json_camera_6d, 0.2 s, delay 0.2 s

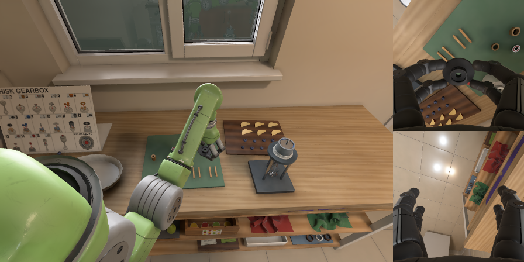R 582 283 447, 0 70 72, -38 -66 65, 126, tips 18 -74 147, 18 74 147, -18 74 147, -18 -74 147. L 33 79 723, 0 70 71, -75 -48 46, 38, tips 18 28 131, 18 -27 131, -18 -27 131, -18 27 131. Base. Head 28 46. Camera 704, 0 -70 -72
{"right": {"position": [0.582, 0.283, 0.447], "rotation": [-0.926, 0.272, -0.261, -0.377, -0.664, 0.646], "gripper": 0.126, "thumb": [0.018, -0.074, 0.147], "index": [0.018, 0.074, 0.147], "middle": [-0.018, 0.074, 0.147], "ring": [-0.018, -0.074, 0.147]}, "left": {"position": [0.033, 0.079, 0.723], "rotation": [-0.666, 0.531, -0.524, -0.746, -0.477, 0.464], "gripper": 0.038, "thumb": [0.018, 0.028, 0.131], "index": [0.018, -0.027, 0.131], "middle": [-0.018, -0.027, 0.131], "ring": [-0.018, 0.027, 0.131]}, "base": [0.000, 0.000, 0.000], "head": [0.489, 0.799]}

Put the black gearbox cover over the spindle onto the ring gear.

{"right": {"position": [0.583, 0.283, 0.447], "rotation": [-0.926, 0.272, -0.261, -0.377, -0.664, 0.645], "gripper": 0.126, "thumb": [0.018, -0.074, 0.147], "index": [0.018, 0.074, 0.147], "middle": [-0.018, 0.074, 0.147], "ring": [-0.018, -0.074, 0.147]}, "left": {"position": [0.122, 0.048, 0.686], "rotation": [-0.795, 0.438, -0.420, -0.607, -0.569, 0.555], "gripper": 0.023, "thumb": [0.018, 0.024, 0.129], "index": [0.018, -0.020, 0.129], "middle": [-0.018, -0.021, 0.129], "ring": [-0.018, 0.019, 0.128]}, "base": [0.000, 0.000, 0.000], "head": [0.489, 0.799]}
